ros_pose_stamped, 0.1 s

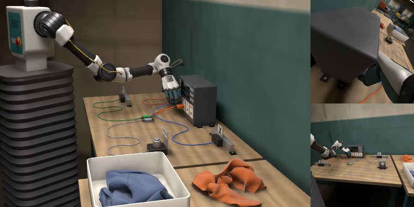R 506 -519 65, 17 -13 -98, -51 -86 2, 20, tips 14 31 124, 23 66 126, 5 67 125, -13 59 121, -28 60 109. Base. Camera -926 -1976 641, 63 72 -28, 75 -66 -1
pose: {position: {x: 0.5059, y: -0.5187, z: 0.0647}, orientation: {x: 0.960, y: -0.259, z: 0.102, w: 0.040}}
gripper: {position: 0.0199}
thumb: {thumb_x: 0.0145, thumb_y: 0.0314, thumb_z: 0.1237}
index: {index_x: 0.0234, index_y: 0.0657, index_z: 0.1262}
middle: {middle_x: 0.0048, middle_y: 0.0669, middle_z: 0.1255}
ring: {ring_x: -0.0127, ring_y: 0.0593, ring_z: 0.1214}
little: {little_x: -0.0277, little_y: 0.0604, little_z: 0.1088}
base: {forward: 0.0000, left: 0.0000, turn_left: 0.000}

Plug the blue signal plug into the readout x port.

pose: {position: {x: 0.5022, y: -0.5188, z: 0.0680}, orientation: {x: 0.960, y: -0.260, z: 0.100, w: 0.040}}
gripper: {position: 0.0181}
thumb: {thumb_x: 0.0145, thumb_y: 0.0309, thumb_z: 0.1237}
index: {index_x: 0.0228, index_y: 0.0667, index_z: 0.1261}
middle: {middle_x: 0.0048, middle_y: 0.0679, middle_z: 0.1250}
ring: {ring_x: -0.0122, ring_y: 0.0603, ring_z: 0.1215}
little: {little_x: -0.0277, little_y: 0.0613, little_z: 0.1088}
base: {forward: 0.0001, left: 0.0000, turn_left: 0.000}
